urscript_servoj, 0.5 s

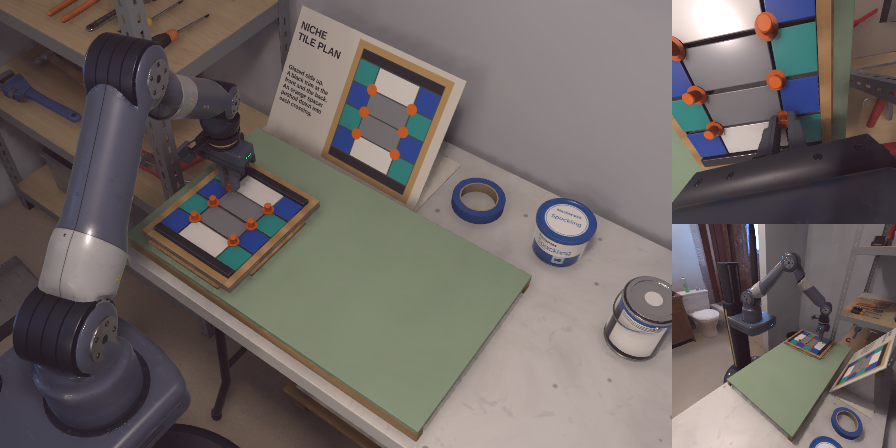R joints -19 55 75 0 50 13, 553 174 816, 1 0 -100, -11 99 0, 13. Torso joints 491. Base. Camera -158 -632 1917, 52 39 -76, 60 -80 0
servoj([-0.3391, 0.9642, 1.3034, 0.0005, 0.8675, 0.2271])
rq_move(226)
set_torso([0.491])
set_base([0.000, 0.000, 0.0000])

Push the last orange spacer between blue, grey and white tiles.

servoj([-0.3398, 0.9634, 1.3030, -0.0004, 0.8697, 0.2283])
rq_move(191)
set_base([0.000, 0.000, 0.0001])
